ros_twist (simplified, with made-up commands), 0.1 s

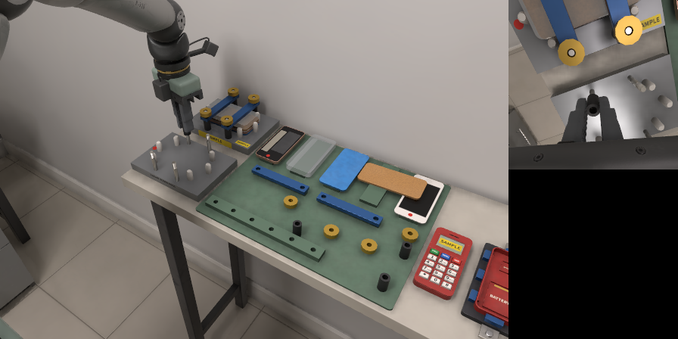R 616 82 921, -1 -6 -100, -26 -97 6, 14. Base. Camera 98 -479 1439, 60 45 -66, 57 -82 -4

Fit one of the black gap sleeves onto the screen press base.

twist: {linear: {x: -0.009, y: -0.003, z: -0.051}, angular: {x: 0.14, y: -0.06, z: -0.02}}
gripper: {position: 0.008}
cmd_vel: {linear: {x: 0.000, y: 0.000}, angular: {z: 0.00}}
